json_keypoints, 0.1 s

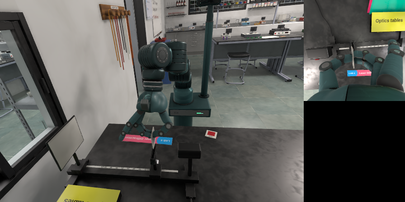R 821 -103 1103, 35 -5 -94, -2 -100 5, 0, tips 0 -13 128, 35 88 140, 12 4 131, -12 4 131, -35 88 140. Camera 1201 -7 1437, -86 -19 -47, -17 98 -9
{"arm": {"points": [778.8, -96.3, 1214.7, 821.0, -92.7, 1102.0, 820.7, -112.6, 1103.0], "thumb": [0.0, -13.1, 128.4], "index": [34.5, 87.7, 140.4], "middle": [11.5, 4.3, 130.8], "ring": [-11.5, 4.3, 130.8], "little": [-34.5, 87.7, 140.4]}}

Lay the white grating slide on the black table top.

{"arm": {"points": [766.0, -95.4, 1229.2, 806.6, -96.2, 1115.8, 804.3, -116.4, 1117.0], "thumb": [0.0, -10.8, 126.8], "index": [34.5, 86.3, 140.7], "middle": [11.5, 1.6, 128.8], "ring": [-11.5, 1.7, 128.8], "little": [-34.5, 86.3, 140.7]}}
